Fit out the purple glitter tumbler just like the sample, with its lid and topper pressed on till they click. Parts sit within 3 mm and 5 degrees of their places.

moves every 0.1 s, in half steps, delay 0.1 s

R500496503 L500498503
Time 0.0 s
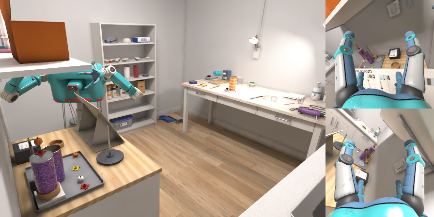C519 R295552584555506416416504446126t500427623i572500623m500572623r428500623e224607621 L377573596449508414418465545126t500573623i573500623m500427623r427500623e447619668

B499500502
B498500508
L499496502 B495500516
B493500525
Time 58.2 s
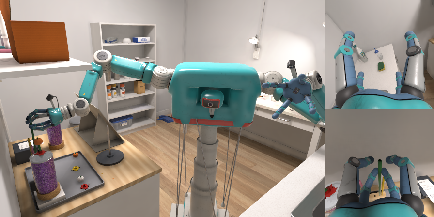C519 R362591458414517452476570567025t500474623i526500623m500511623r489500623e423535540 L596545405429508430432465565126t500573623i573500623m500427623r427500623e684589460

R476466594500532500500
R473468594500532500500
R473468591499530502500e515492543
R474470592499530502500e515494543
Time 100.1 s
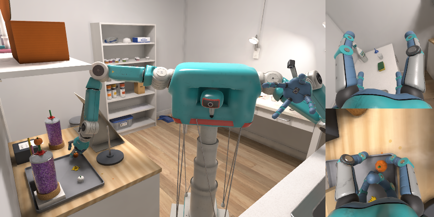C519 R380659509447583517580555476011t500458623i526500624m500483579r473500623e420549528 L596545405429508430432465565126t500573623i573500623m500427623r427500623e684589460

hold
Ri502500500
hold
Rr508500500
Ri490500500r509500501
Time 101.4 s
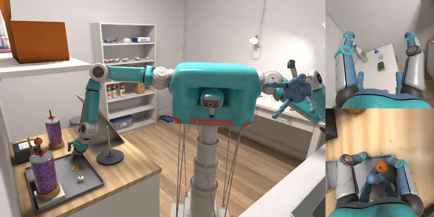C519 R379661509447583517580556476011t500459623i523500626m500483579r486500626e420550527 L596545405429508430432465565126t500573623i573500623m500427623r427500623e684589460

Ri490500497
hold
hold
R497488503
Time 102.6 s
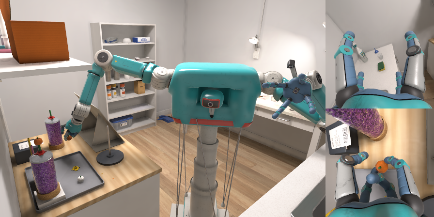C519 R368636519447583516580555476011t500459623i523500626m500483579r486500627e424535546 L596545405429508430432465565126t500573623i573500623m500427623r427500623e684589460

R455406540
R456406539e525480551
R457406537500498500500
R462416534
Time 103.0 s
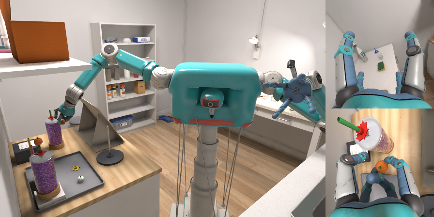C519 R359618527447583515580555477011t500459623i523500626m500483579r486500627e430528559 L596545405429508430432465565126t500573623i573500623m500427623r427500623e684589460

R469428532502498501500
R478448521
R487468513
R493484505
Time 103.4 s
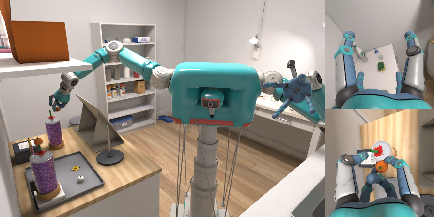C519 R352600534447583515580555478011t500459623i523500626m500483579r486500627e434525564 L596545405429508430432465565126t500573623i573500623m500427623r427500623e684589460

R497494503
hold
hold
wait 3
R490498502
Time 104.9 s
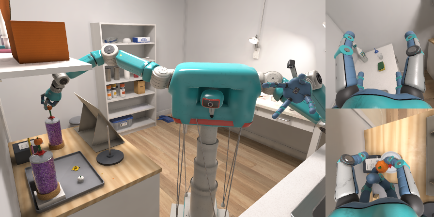C519 R339600537447583515580555478011t500459623i523500626m500483579r486500627e429529557 L596545405429508430432465565126t500573623i573500623m500427623r427500623e684589460

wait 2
R502500501
R502502501
R500502500
R500502500
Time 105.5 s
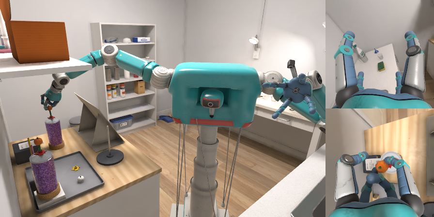C519 R339600536447583515580555478011t500459623i523500626m500483579r486500627e429529557 L596545405429508430432465565126t500573623i573500623m500427623r427500623e684589460

R499502502
R500502503
R502502501
R502502501
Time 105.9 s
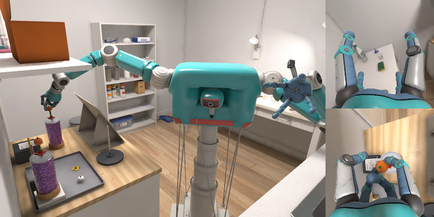C519 R339601536447583515580555478011t500459623i523500626m500483579r486500627e428530556 L596545405429508430432465565126t500573623i573500623m500427623r427500623e684589460

R500502503
hold
R500500503
hold
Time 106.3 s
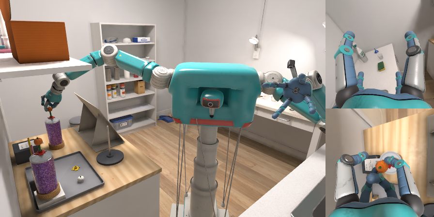C519 R339602537447583515580555478011t500459623i523500626m500483579r486500627e428530556 L596545405429508430432465565126t500573623i573500623m500427623r427500623e684589460

R503498503
R503498503
hold
hold
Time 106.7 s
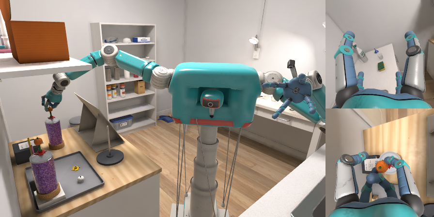C519 R339602537447583515580555478011t500459623i523500626m500483579r486500627e429530557 L596545405429508430432465565126t500573623i573500623m500427623r427500623e684589460

hold
R500498503
R502500504
R502502504
R500502500
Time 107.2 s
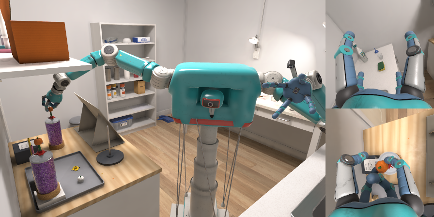C519 R340603537447583515580555478011t500459623i523500626m500483579r486500627e429530557 L596545405429508430432465565126t500573623i573500623m500427623r427500623e684589460

R500502500
hold
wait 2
Rt500502500i501500500r491500500
hold
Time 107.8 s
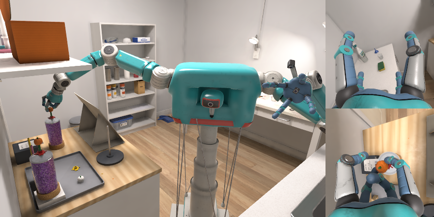C519 R340603537447583515580555478011t500459623i523500626m500483579r486500627e429530557 L596545405429508430432465565126t500573623i573500623m500427623r427500623e684589460

Ri501500499r491500500
Ri501500499r491500500
Ri502500499r495500499
Ri502500499r498500498
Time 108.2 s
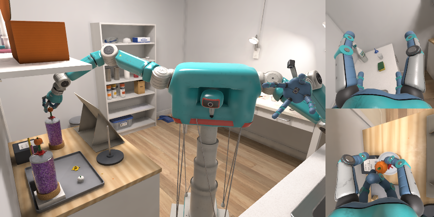C519 R340603537447583515580555478009t500460623i524500625m500483579r476500626e428530557 L596545405429508430432465565126t500573623i573500623m500427623r427500623e684589460

Ri502500499r499500498
Ri502500499r499500498
Ri501500499
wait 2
R502488501
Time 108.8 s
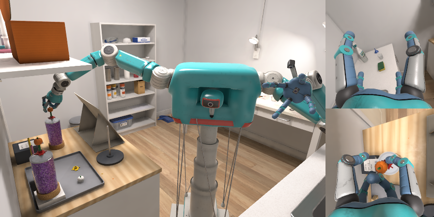C519 R340603537447583515580555478009t500460623i526500624m500483579r474500623e428530557 L596545405429508430432465565126t500573623i573500623m500427623r427500623e684589460

R504480501
R506476502
R506478502
R502486501
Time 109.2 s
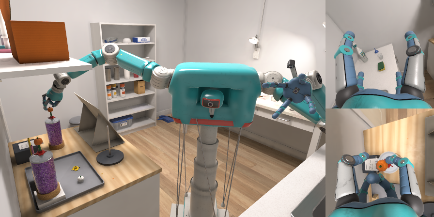C519 R340600537447583515580555478009t500460623i526500624m500483579r473500623e429529558 L596545405429508430432465565126t500573623i573500623m500427623r427500623e684589460

hold
R500498500
hold
Ri491500500r508500500
Ri491500502r509500502
Ri491500501r509500501
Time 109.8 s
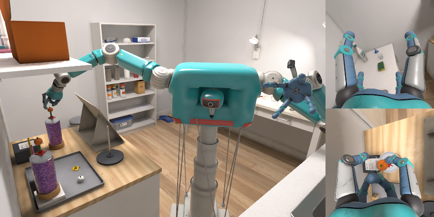C519 R341599538447583515580555478009t500460623i525500624m500483579r475500624e430528559 L596545405429508430432465565126t500573623i573500623m500427623r427500623e684589460

Ri489500499r511500500
Rr509500498
Rr507500498
hold
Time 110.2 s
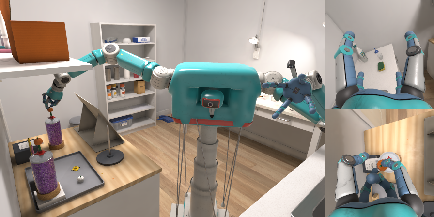C519 R341599538447583515580555478009t500460623i514500625m500483579r485500625e430528559 L596545405429508430432465565126t500573623i573500623m500427623r427500623e684589460

hold
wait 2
R502502501
R502506501
R500512500i500500499
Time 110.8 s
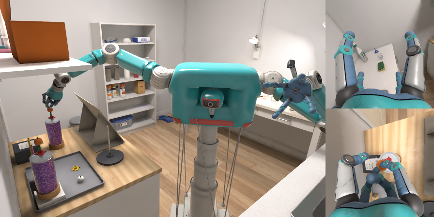C519 R341599538447583515580555478009t500461623i510500624m500483579r490500623e430528559 L596545405429508430432465565126t500573623i573500623m500427623r427500623e684589460

R500518500i499500499
R499526502
R499532502i498500499r500500501
R500534500i497500500r500500502
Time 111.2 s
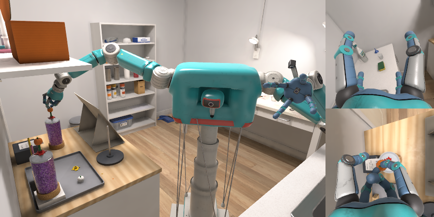C519 R341599538446583515580556478009t500461623i511500623m500483579r490500623e430528559 L596545405429507430432465565126t500573623i573500623m500427623r427500623e684589460

R498534499i495500500
R498528499i494500500r501500502
R497518500
R497510500
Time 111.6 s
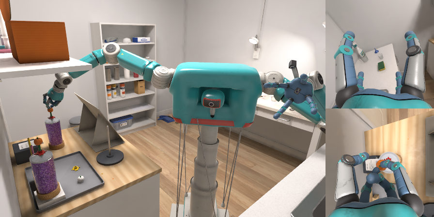C519 R341600538445582515579557477009t500461623i511500624m500483579r490500623e430528559 L597545405429507430433465565126t500573623i573500623m500427623r427500623e684589460

R497502500e499508504
R498496499i500500498r499500499e501506506
R499492502i502500498r498500498
R499492502i504500499r497500499
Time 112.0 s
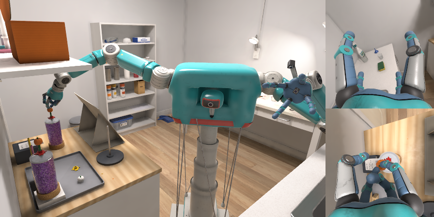C519 R341599538447583515580556478009t500461623i510500624m500483579r490500624e430529560 L596545405429508430432465565126t500573623i573500623m500427623r427500623e684589459

R500494500i501500500r499500500
hold
Rr501500501
R502496501t500508500i511500501m500509519r489500501
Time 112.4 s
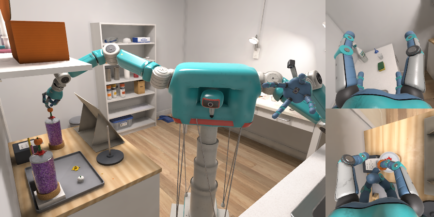C519 R341598538447583515580555478009t500461623i511500623m500483579r489500623e430529560 L596545405429508430432465565126t500573623i573500623m500427623r427500623e684589460

R502486501t500500499i529500500m500546542r472500500
R504476501t500490500i535500501m500561540r465500500
R521460496t500479500i535500500m500558524r465500499
R540450489t500476500i532500499m500550506r468500499
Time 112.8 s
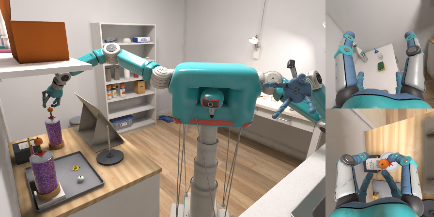C519 R341595537447583515580555478056t500457623i539500624m500526622r462500624e431528561 L596545405429508430432465565126t500573623i573500623m500427623r427500623e684589460

R558458485t500477500i529500499m500538500r471500499
R565472483m500525498
R550484486t500492500
R532490492t500496499
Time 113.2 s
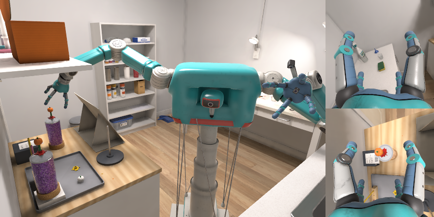C519 R354587534446583515580556478126t500430624i572500624m500571624r429500624e437524568 L596545405429508430432465565126t500573623i573500623m500427623r427500623e684589460

R514494496
hold
Rt500499500
hold
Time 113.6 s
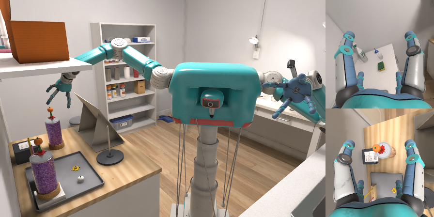C519 R356586533446583515580556478126t500428623i573500623m500572623r427500623e438522570 L596545405429508430432465565126t500573623i573500623m500427623r427500623e684589460

hold
hold
hold
hold
